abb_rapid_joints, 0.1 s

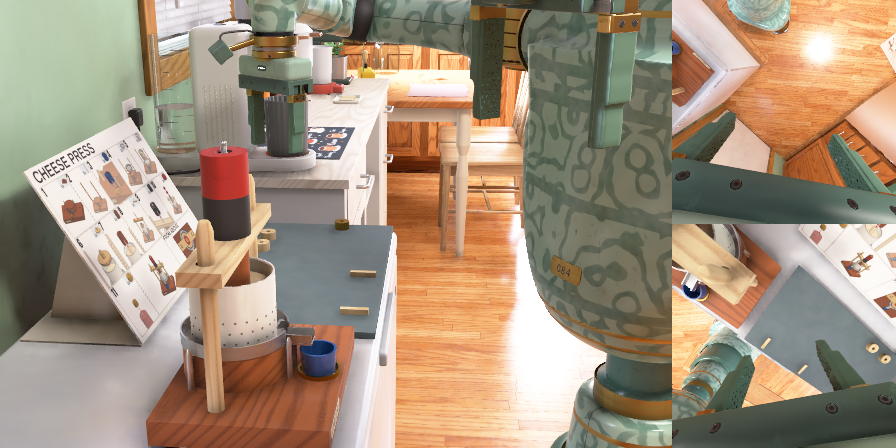R joints 100 66 -84 112 -127 122 -17, 425 -328 1124, 2 0 -100, 37 -93 1, 74. L joints 140 52 -115 92 162 -126 87, 450 325 1269, 0 0 -100, -9 100 0, 110. Torso joints 386. Base. Camera 809 796 1375, -37 -88 -31, -92 39 -1
T_ROB_R: MoveAbsJ [100.3,65.6,-84.1,111.6,-126.7,122.2,-17.3], vmax, fine, tool0;
T_ROB_R: g_MoveTo 73.8;
T_ROB_L: MoveAbsJ [140.0,52.0,-114.8,92.0,161.6,-126.3,86.6], vmax, fine, tool0;
T_ROB_L: g_MoveTo 110.0;
Set_torso [385.6];
Set_base [0.0,0.0,0.0];

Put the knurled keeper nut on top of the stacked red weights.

T_ROB_R: MoveAbsJ [97.3,75.2,-85.1,116.3,-126.5,118.3,-22.3], vmax, fine, tool0;
